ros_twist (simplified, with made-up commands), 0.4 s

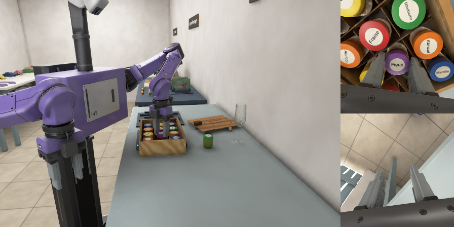R 320 -360 108, 0 0 -100, 24 97 0, 46. L 337 118 56, 0 0 -100, 97 -23 0, 43. Base. Camera 773 -690 434, -42 86 -30, 90 43 -1

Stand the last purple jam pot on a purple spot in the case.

right_twist: {linear: {x: 0.000, y: 0.000, z: 0.000}, angular: {x: 0.00, y: 0.00, z: 0.00}}
right_gripper: {position: 0.046}
left_twist: {linear: {x: 0.000, y: 0.000, z: 0.022}, angular: {x: 0.00, y: 0.00, z: 0.00}}
left_gripper: {position: 0.058}
cmd_vel: {linear: {x: 0.000, y: 0.000}, angular: {z: 0.000}}
